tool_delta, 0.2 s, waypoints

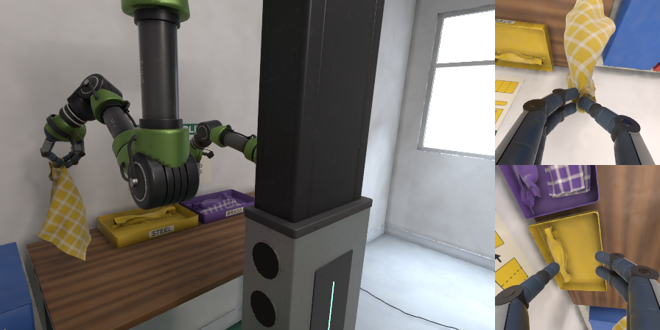R -234 302 1133, -29 96 5, 54 21 -81, 49, tips 0 -34 145, 12 33 147, -12 33 147. L -500 174 793, -39 81 44, -74 1 -68, 0, tips 0 10 144, 12 -7 147, -12 -7 146. Base. Camera 1344, 1 21 98, 100 -4 0

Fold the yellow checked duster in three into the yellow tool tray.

R502514497501501500501t500500500i500500500m500500500 L502486492501500516500t500477487i500521489m500519490 B500501500
